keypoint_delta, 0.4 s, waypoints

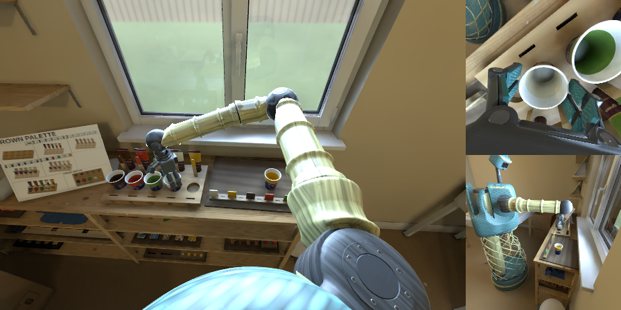R -287 649 549, 2 100 0, -60 1 80, 84. Base. Head -37 42. Camera 741, 0 67 74, 100 0 0

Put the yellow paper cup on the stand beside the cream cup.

R499490500503501497498501504 B500500500
